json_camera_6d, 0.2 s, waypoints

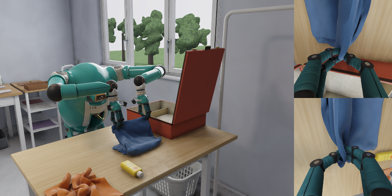R -169 163 1417, 14 98 10, 64 -2 -77, 3, tips 0 -9 144, 12 10 147, -12 10 147. L -12 125 1538, 15 98 9, -64 3 77, 0, tips 0 5 144, 12 -13 144, -12 -8 147. Base. Camera 624, -1 -97 -25
{"right": {"position": [-0.169, 0.163, 1.417], "rotation": [0.752, -0.172, 0.636, 0.644, -0.016, -0.765], "gripper": 0.003, "thumb": [0.000, -0.009, 0.144], "index": [0.012, 0.010, 0.147], "middle": [-0.012, 0.010, 0.147]}, "left": {"position": [-0.012, 0.125, 1.538], "rotation": [-0.753, 0.172, -0.635, -0.641, 0.028, 0.767], "gripper": 0.000, "thumb": [0.000, 0.005, 0.144], "index": [0.012, -0.013, 0.144], "middle": [-0.012, -0.008, 0.147]}, "base": [0.000, 0.000, 0.000]}

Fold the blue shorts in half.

{"right": {"position": [-0.167, 0.154, 1.412], "rotation": [0.752, -0.172, 0.636, 0.642, -0.029, -0.766], "gripper": 0.000, "thumb": [0.000, 0.016, 0.129], "index": [0.012, -0.012, 0.136], "middle": [-0.012, -0.014, 0.135]}, "left": {"position": [-0.009, 0.117, 1.533], "rotation": [-0.753, 0.172, -0.635, -0.637, 0.050, 0.769], "gripper": 0.000, "thumb": [0.000, -0.019, 0.128], "index": [0.012, 0.001, 0.138], "middle": [-0.012, 0.015, 0.135]}, "base": [0.000, 0.000, 0.000]}
